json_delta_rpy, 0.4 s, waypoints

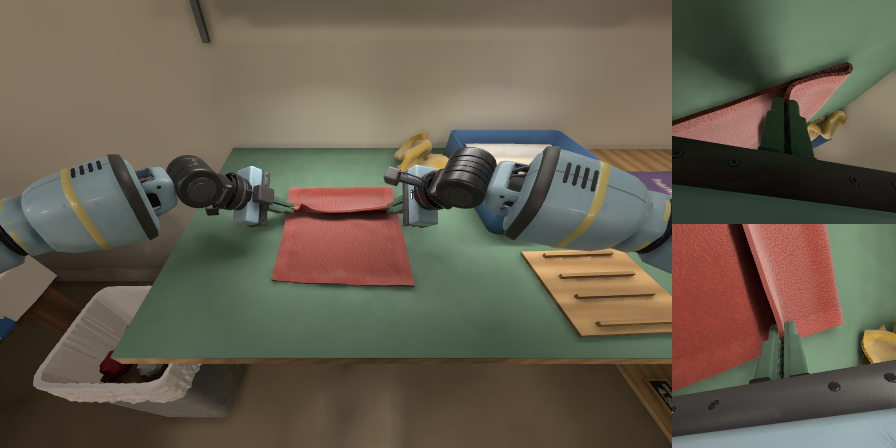R 660 -131 30, 55 32 -77, 82 -3 57, 3. L 663 113 28, 45 -58 -68, 82 -2 57, 3. Base. Head 0 45. Camera 225 0 414, 71 0 -71, 0 -100 0

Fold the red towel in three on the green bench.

{"right": {"position": {"x": 4.6, "y": 0.0, "z": 4.0}, "grip": 0.16}, "left": {"position": {"x": 4.0, "y": 0.1, "z": 3.8}, "rotation": {"roll": 0.0, "pitch": -0.5, "yaw": 0.0}, "grip": 0.16}, "head": {"pan": 0.0, "tilt": -0.1}}
